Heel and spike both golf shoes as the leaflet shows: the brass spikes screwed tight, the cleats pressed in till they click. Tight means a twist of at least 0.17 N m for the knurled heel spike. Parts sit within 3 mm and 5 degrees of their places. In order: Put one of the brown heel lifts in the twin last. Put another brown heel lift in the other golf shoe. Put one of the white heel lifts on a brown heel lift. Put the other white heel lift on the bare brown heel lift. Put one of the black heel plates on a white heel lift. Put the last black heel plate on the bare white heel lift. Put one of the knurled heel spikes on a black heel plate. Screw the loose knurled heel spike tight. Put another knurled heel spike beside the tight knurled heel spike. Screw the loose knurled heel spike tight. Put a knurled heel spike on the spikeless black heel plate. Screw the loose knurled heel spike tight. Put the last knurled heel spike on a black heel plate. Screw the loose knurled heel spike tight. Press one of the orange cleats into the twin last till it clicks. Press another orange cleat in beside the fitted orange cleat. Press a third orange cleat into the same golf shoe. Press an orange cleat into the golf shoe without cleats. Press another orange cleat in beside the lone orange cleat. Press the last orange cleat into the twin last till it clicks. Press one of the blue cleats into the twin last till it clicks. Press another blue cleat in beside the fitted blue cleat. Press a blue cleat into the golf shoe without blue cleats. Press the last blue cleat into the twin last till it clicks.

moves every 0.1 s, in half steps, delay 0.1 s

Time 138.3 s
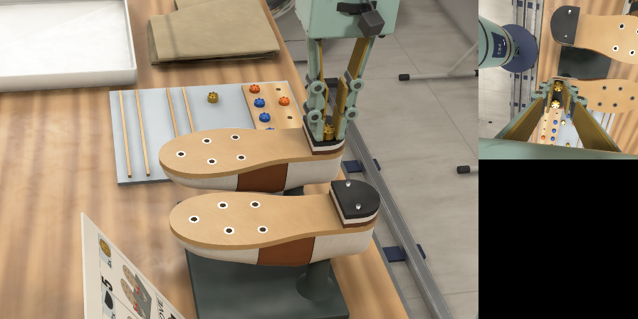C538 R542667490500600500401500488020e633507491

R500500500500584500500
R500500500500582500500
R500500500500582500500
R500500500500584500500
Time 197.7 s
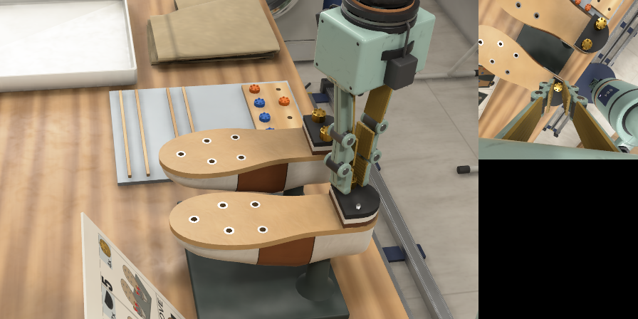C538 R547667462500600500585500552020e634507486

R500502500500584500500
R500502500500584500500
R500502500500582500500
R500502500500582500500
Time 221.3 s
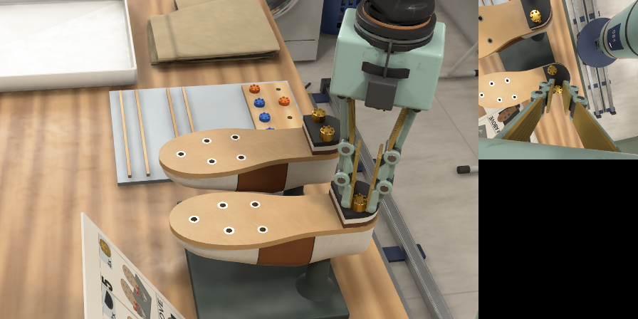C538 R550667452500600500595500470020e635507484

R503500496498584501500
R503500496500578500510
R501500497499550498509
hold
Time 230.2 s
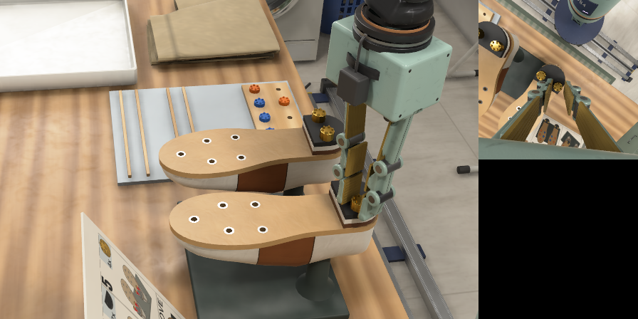C538 R549668451500600500561500421029e634507483

R500500500500424500500
R501500502500416500500
R500500500500416500500
R500500500500416500500
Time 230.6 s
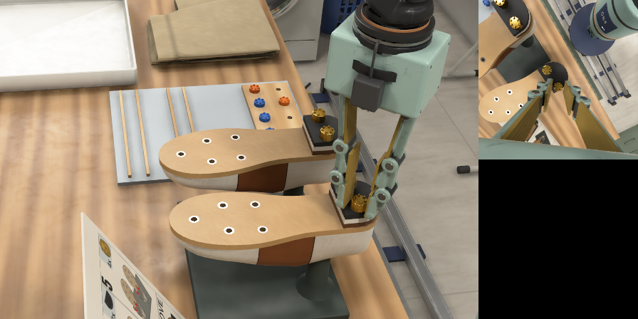C538 R549667451500600500590500457029e634507483

R500500500500416500500
R500500500500418500500
R500500500500418500500
R500500500500416500500
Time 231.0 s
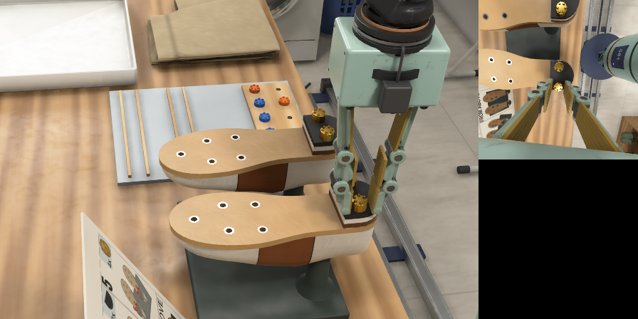C538 R549667451500600500599500516029e634507483

R500500500500416500500
R500500500501416502500
R498500501501418502500
R500500500500418500500
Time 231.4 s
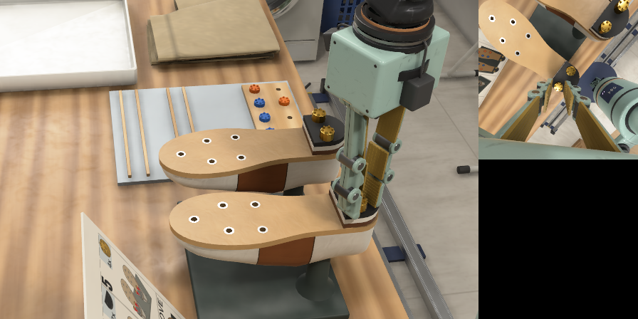C538 R549667451500600500572500570029e634507483

R500500500500418500500
R500502500500418500500
R500500500500416500500
R500500500502416499500
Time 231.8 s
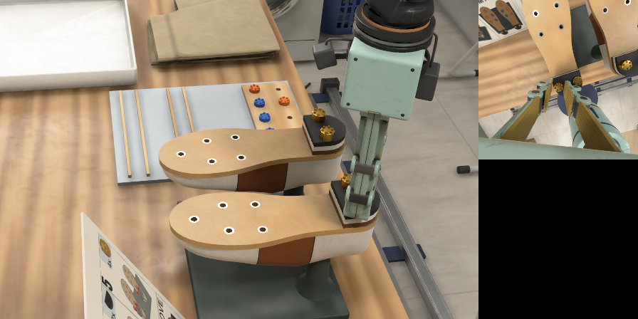C538 R549667451500600500520500598029e634507483

R500500500502416499500
R500500500500418500500
R500500500500418500500
R500500500500418500500
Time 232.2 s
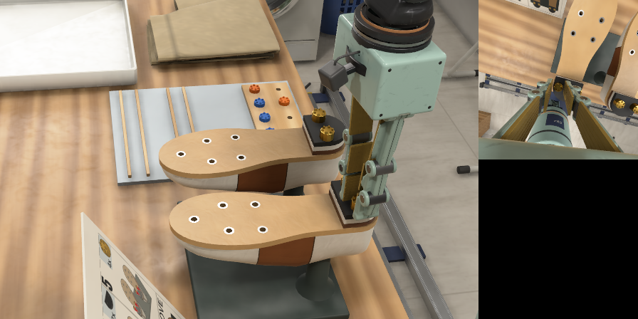C538 R549668451500600500461500592029e634507483

R500500500500418500500
R500500500500416500500
R500500500500418500500
R500500500500418500500
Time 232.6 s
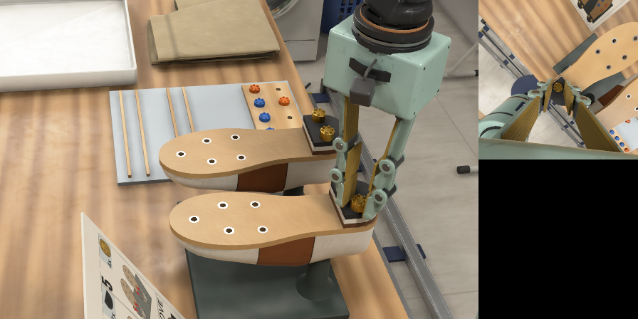C538 R549667451500600500415500553029e634507483

R500500500500418500500
R500500500500416500500
R500500500500418500500
R500500500500418500500
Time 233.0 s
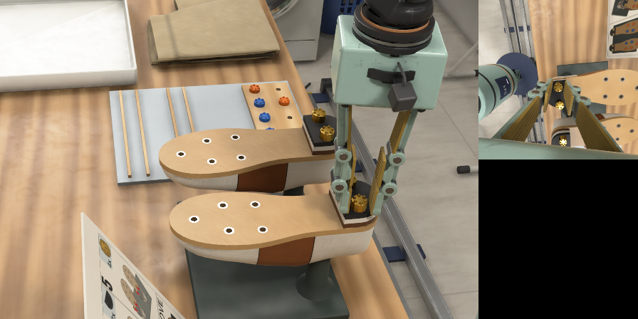C538 R549667451500600500400500496029e634507483

R500498500500416500500
R500500500500416500500
R500500500500418500500
R500500500500418500500
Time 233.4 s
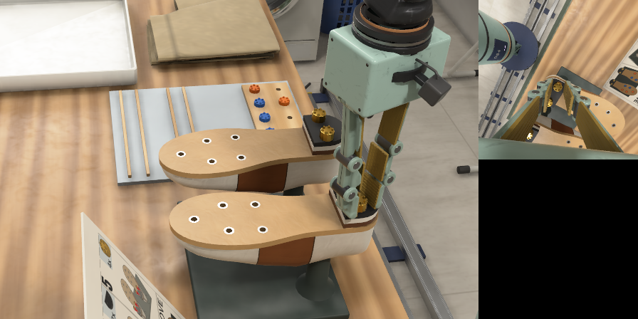C538 R549667451500600500420500440029e634507483

R500500500500416500500
R500500500500416500500
R500500500500426500500
R500500500500458500500
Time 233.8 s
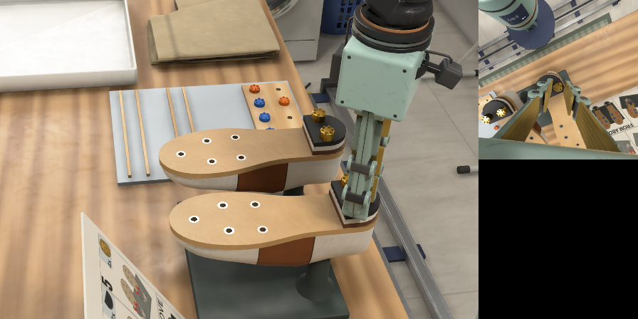C538 R549667451500600500469500405029e634507483

hold
hold
R500500500498502501481
hold
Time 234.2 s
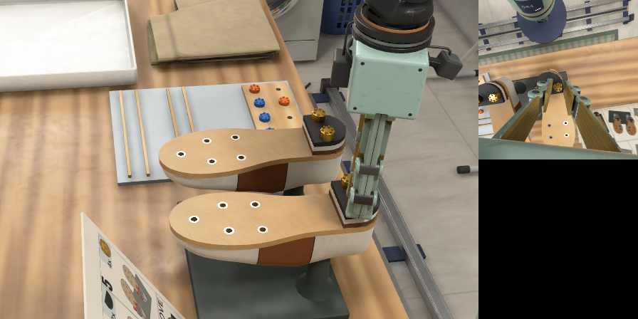C538 R549667451500600500487500401029e634507483

R501500502500500500500
hold
hold
hold
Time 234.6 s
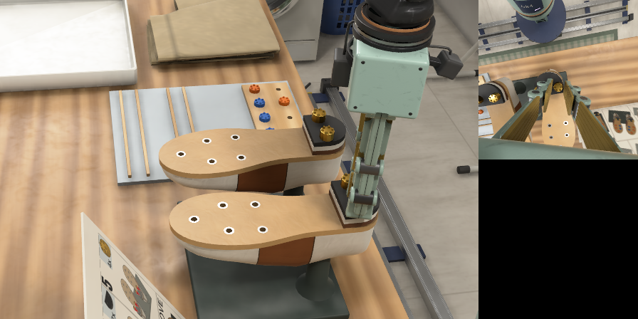C538 R549667451500600500487500401029e634507483

hold
hold
hold
hold
R500500500500534500500
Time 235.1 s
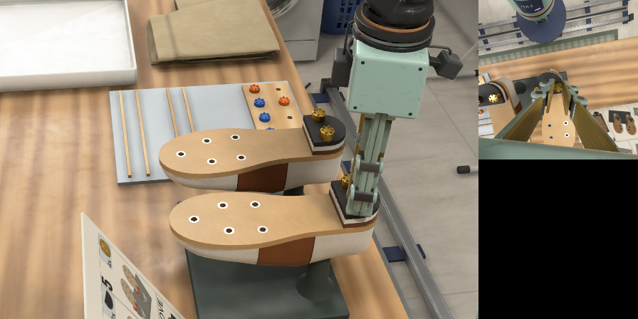C538 R549667451500600500487500401020e634507483

R500500500500568500500
R500500500500582500500
R500500500500582500500
R500500500500582500500
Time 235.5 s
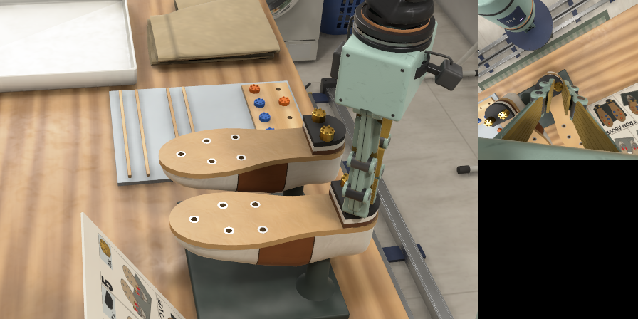C538 R549667451500600500451500413020e634507483

R500500500500584500500
R500500500500584500500
R500500500500582500500
R500500500500582500500
